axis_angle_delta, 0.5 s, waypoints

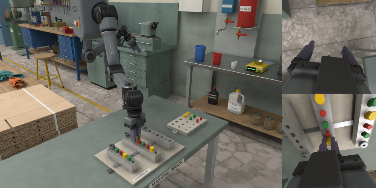R -18 -735 889, 0 0 -100, -95 -32 0, 17. L 430 202 1085, 57 0 -82, 0 -100 0, 94. Base. Camera -405 -1616 1526, 40 83 -39, 90 -44 -2

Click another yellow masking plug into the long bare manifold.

right position: 0.1 0.6 -1.6; rotation: 0.96 -0.27 -0.09 0.1; gripper: 0.0
left position: 0.0 0.0 0.0
base: 0.0 0.0 0.0
